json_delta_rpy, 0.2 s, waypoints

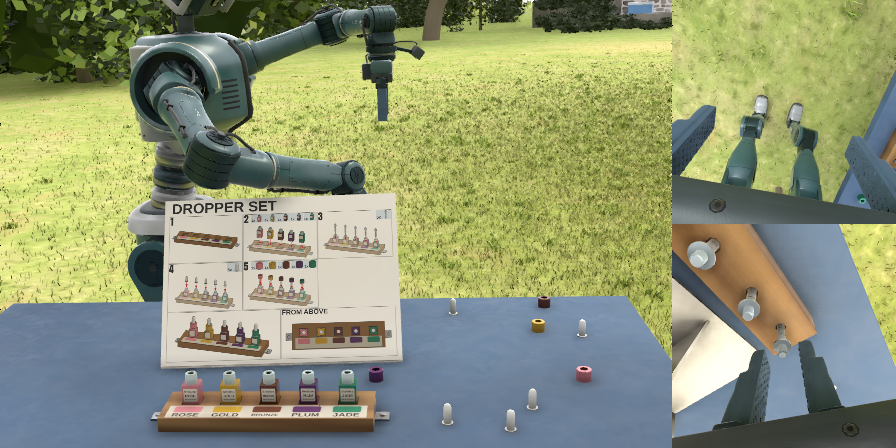R 445 -318 73, 24 -10 -97, 35 94 0, 26. L 461 62 351, 0 0 -100, 0 -100 0, 110. Base. Camera 520 -1946 612, -9 96 -25, 100 8 -4

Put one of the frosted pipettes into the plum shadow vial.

{"right": {"grip": 0.00}, "left": {"position": {"x": 0.1, "y": -0.1, "z": -0.1}}, "base": {"forward": 0.3, "left": 0.0, "turn_left": 0.0}}
